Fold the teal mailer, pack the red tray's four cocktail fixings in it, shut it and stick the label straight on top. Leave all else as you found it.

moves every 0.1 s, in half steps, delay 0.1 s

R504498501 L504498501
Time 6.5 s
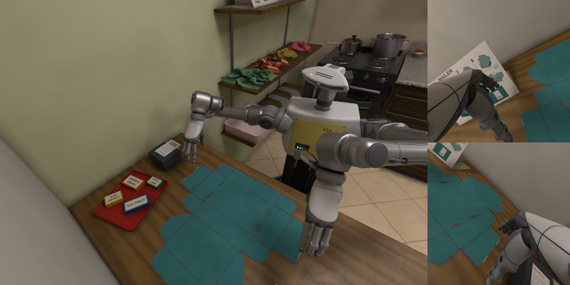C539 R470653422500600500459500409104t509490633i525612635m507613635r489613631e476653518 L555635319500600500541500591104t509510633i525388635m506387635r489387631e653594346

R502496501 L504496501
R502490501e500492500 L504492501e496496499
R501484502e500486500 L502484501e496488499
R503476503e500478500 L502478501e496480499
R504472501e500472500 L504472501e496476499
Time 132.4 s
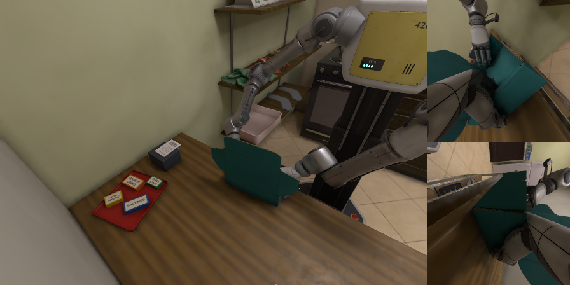C539 R508676409447560440576501435007t517538634i524562634m506562634r489563631e555607522 L554676378482594471585500447045t514480634i525418636m506419635r489418632e623561340

Rt499505498 Lt501497500i500501500m500503500r500503500
Rt499506499r499500500 L504500499t501495500m500505500r500505500e508510494
Rt499506499 L507500498t501495500m500505500r500505500e514514488
Rt499506499 L507500496t501490498i499507499m500502499r500504500e517514486
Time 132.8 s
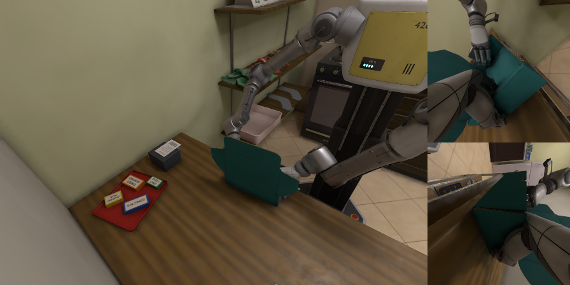C539 R508676409447560440576501435007t517538634i525562634m506562634r488563631e555607522 L554677378482594471585500447042t514478634i525418636m506421636r489422632e625563339

Rt499505498r501500500 L507498496t502478494i499515497m500506498e514510488
Rt499505498 L507498496t503467488i498522494m500510496e511510491
Rt498505498r501498499 L506498500t502470489e511510491
Rt498505498 L506498502t502470489i498517495m500507498r500502500e511512493
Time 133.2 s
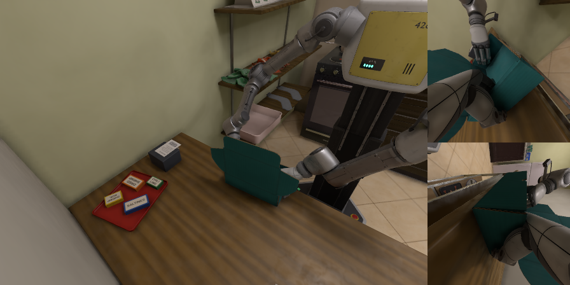C539 R508676409448560440576501435007t517538634i524562634m506562634r489563631e555607522 L555677377482594471585500448024t516468632i524428634m506428633r489425631e627564336

Rt498505498r500499500 L506498502t502471489m500507499r500505500e511512493
Rt498506498 L506498502t501471489i499518495m500508499r500505500e511510493
Rt498506499 L506498502t501471489i499518495m500509498r500505500e513512491
Rt498505499 L504498501t501472489i499517495m499508498r500504500
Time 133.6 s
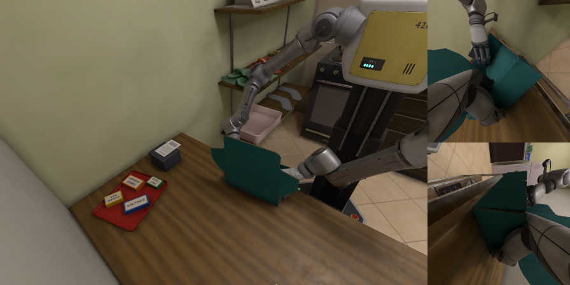C539 R508676409448560440576501435007t517538633i525562634m506562634r489563631e555607522 L556677376482594471585500447016t516463632i524432634m507432633r489430632e630566334

Rt498505498 L504496501t501472488i498516495m499508498r500504500
Rt498506498 L506496502t500473488m500507498r500504500e513510491
Rt498506498 L506496502t499475489m500506498r500504500e515514490
Rt498506498 Lt499475489i499512496m500506498e515514492
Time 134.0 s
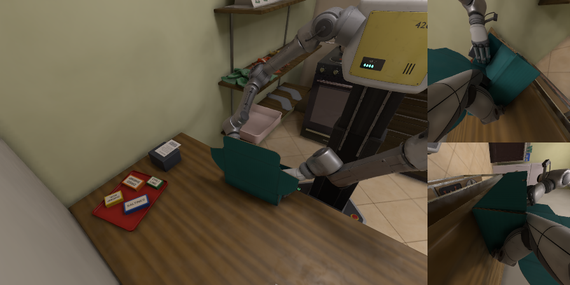C539 R508676409448560439576500435007t517538633i524562634m506562634r489563631e556607522 L557677376482594471585500447004t517458631i524438633m506437633r489435632e632568332

Rt498506498 L504498501t499475489i499513495m500508498r500506498
Rt498506498 Lt498475489i498514495r500507497
Rt498505499r500498499 L502498501t498474488i497515494m499509496
Rt498505499 Lt498473488m499510496
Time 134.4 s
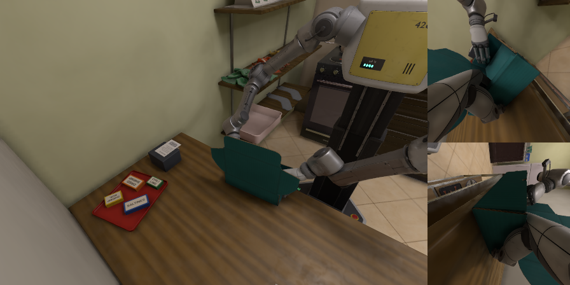C539 R508676409448560439576500435007t517538634i525562634m506562634r489563631e556607522 L558677376482594471585500447004t517458632i524438634m506437633r489437631e633569332

Rt498505498 Lt498473487r500505498
Rt498505498r500499500 Lt497473487
Rt498505498 Lt497473487
Rt498505499 L502498499t496473488
Rt498505499 Lt496473488
Rt498505499 Lt496473488
Rt498505498 Lt495474487
Rt498505498 Lt495474487i499515494
Rt498505498 L502498499499500502500t494475488i499513495
Rt498505498r500498499 L502496499487500509500t492483493i499509498m500507497r500504498e506516502
Rt498505499 L504496501471500519500t492488495i499505499m500506498e513538506
Rt498506499 L505498504456500529500t493491497i500504499m500505498r500503499e521566515
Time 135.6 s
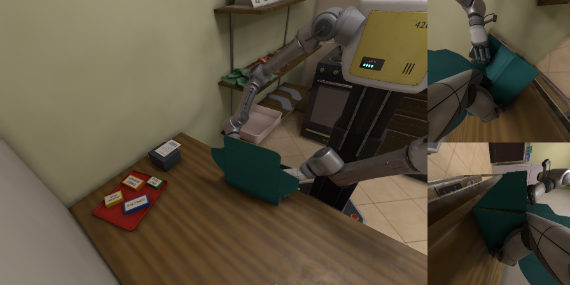C539 R508676409448560439576501435007t517538633i524562634m506562634r489562631e555607522 L558676376479591466585500447004t517458632i525438635m506437634r489436631e635572332

Rt498506498r500499500 L505500504448500535500t494493497i500503499r500502499e533592522
Rt498506498 L506502502449498533500t494494498i500502499e539600530
Rt498506498 L504504499454498530500t495495498m500505497e542598535
Rt498505498 L502508499467498521500t495496499m500504498r500502499e534576533
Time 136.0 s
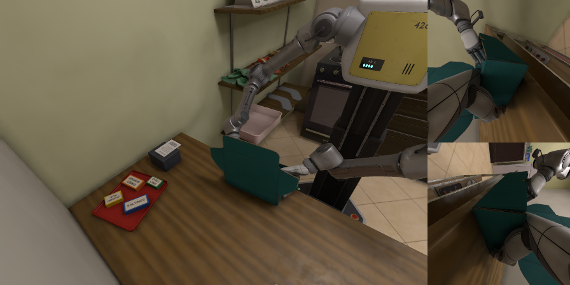C539 R508676409448560439576501435007t517538633i524562634m506562634r489562632e555607522 L557675375462569439585500447006t517459633i525437635m507437635r489436631e642590337

Rt498506498 L502516499480500513500t496495499r500501500e526554526
Rt498506498 L504526499t496495499e520542523
Rt498506498 L505530497490502505500t500493498i499502499m499501500e519538520
Rt498506498 L506530495t500493498i499502500e513534519
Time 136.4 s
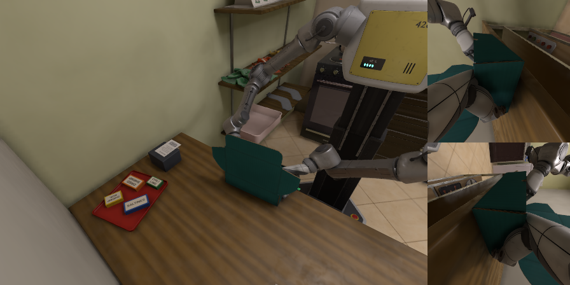C539 R508676409447560439576501435007t517538633i524562634m506562634r489563632e556607521 L557675375459562433585500447007t517461634i525438634m507438634r489437631e646596339

Rt498506498 Lt500493498
Rt498506498 Lt500493498
Rt498506498 Lt500493498
Rt498507498r500498499 Lt501492497
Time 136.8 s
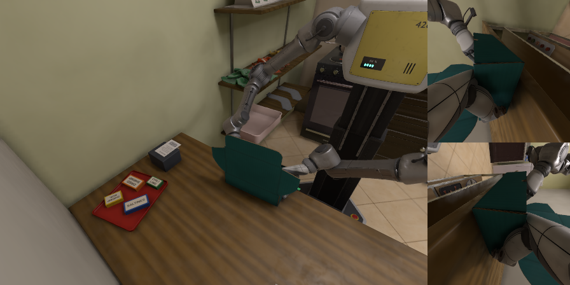C539 R508676409448560440576501435007t517538633i524562634m506562634r489562632e555607522 L557676375460564435585500448007t517461634i524439634m506438634r489437631e646597338

R502502499501494496500t498510497i499498499 L506518493485502508500t501489497i500503499m500501500r500501500
R501498498512484487500t498510497m500497499 L506510493489502507500t501489497
R498494493528484477500t498510497 L502504492504500499500t501489497i499504499m500502500
R498492491541490468500t498510497m500497499 L501498490522500488500t501489496m500503499
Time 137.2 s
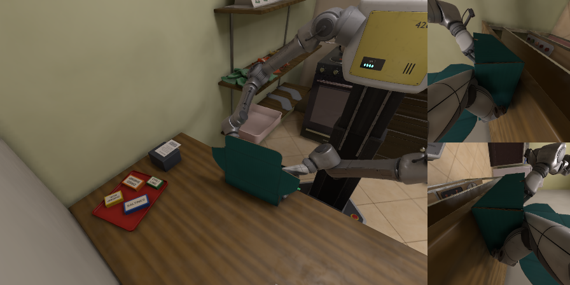C539 R508676409455567441580500440006t517539633i524561633m506561634r489562631e549603519 L557676375461565435585500448006t517460634i525439635m506438634r489437631e647596337

R500492494540498472500t498509497 L501494490535502479500t501489496e500458466
R501494496529500479500t498509497i500498500 L500492492542502477500t501489496i500505498e496450465
Rt498509497 L501494496530500482500t501489497r500502499e496466478
R504496501506500495500t498509497m500496499 L502496501515500492500t500490497
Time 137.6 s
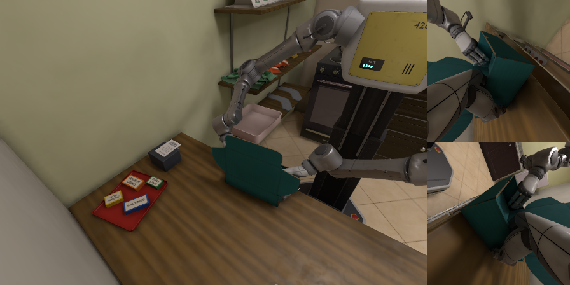C539 R508676408470586459581501442006t517539633i524562634m506561634r489562631e540597512 L557676374472585455585500448005t517459633i525438635m506437635r489437631e647588331

R503498503t498509497i500497499 L503498503t501490497
Rt498509497 Lt501489496r500501500
Rt498509497 Lt501489496
Rt497509497 Lt501490497
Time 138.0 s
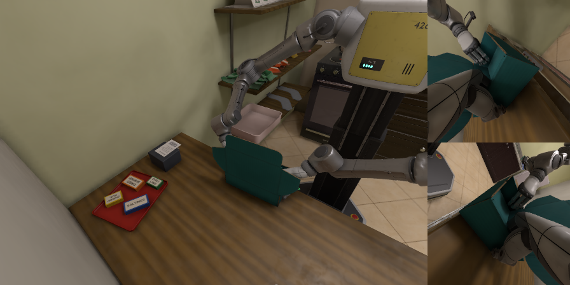C539 R508676409471587460581500442006t517539633i524561634m506561634r489562631e540597512 L557676375474587457585500447005t517460634i525439635m506438635r489437631e647588330

Rt497509497 Lt500490497 B501498502
Rt497510497 Lt500490497r500502499 B504491508
Rt497510497 Lt501490497 B509479518
Rt497508498r500499500 Lt501490497 B516466529
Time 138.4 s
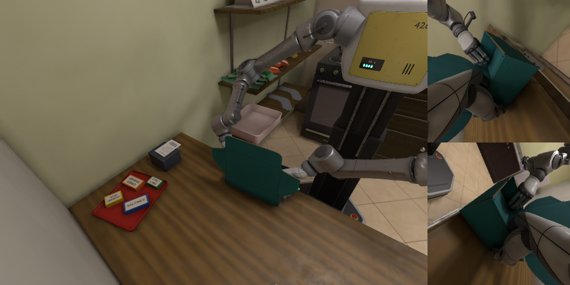C539 R507675407471587459582501443006t517539633i524561634m506561635r489562631e535597510 L556676373474586457586500449005t517460634i525439635m506437635r489437631e646588331

Rt497505499i500499500m500497499 Lt501490497 B521456539
Rt497506498 Lt501490497 B525448545
Rt497507498m500496499 Lt501490496 B527444549
Rt497508498i500497499 Lt501490496r500501500 B528443550
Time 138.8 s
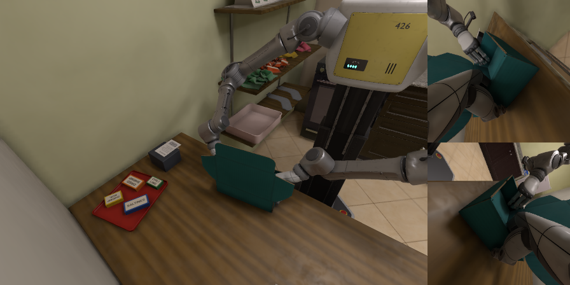C539 R492676394476587456588500453006t517539634i524561634m506561635r489562631e507597498 L545676367479587454591500459005t517460634i525439635m506438635r489437631e639588335

Rt497509497 Lt501490497 B526446549
Rt497510497i499496499m500495498 Lt501490497 B524450544
Rt497511497 Lt500490497 B520458537
Rt497511497m500494498 L506498502t501490497 B515469528
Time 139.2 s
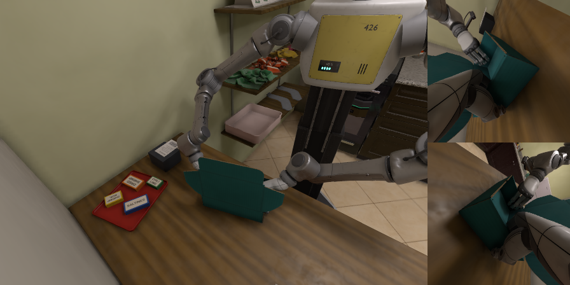C539 R478676377482587453594500465005t517539634i524561634m507561635r489562631e480597483 L534676357486587452596500471005t517460634i525439635m506438635r489437631e632588337

Rt498511496i500495498 Lt501490497 B508482517
Rt497511496 Lt501490497
Rt497511496 Lt501490497
Rt497510497i499497499 Lt500490497r500502499
